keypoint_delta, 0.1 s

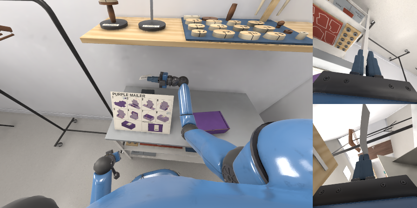R -47 447 574, -98 3 18, 0 98 -17, 0. L -270 749 161, -15 91 38, -93 1 -37, 12. Base. Head -12 52. Camera 1596, 0 78 62, 100 0 0

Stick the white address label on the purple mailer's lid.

R503500500500503499500495500 L502499500500500500500500500 B493485505
